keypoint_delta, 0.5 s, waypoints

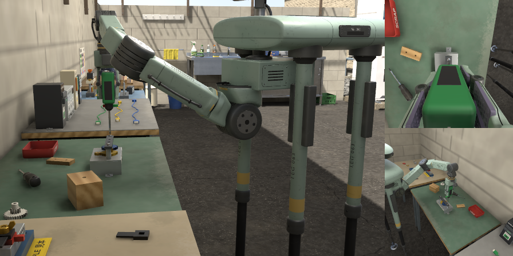R -291 196 1514, 0 100 -1, 99 0 14, 41. Base. Camera 444, 0 21 98, 100 0 0

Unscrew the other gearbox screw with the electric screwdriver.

R499502502511500502492500499 B500501500
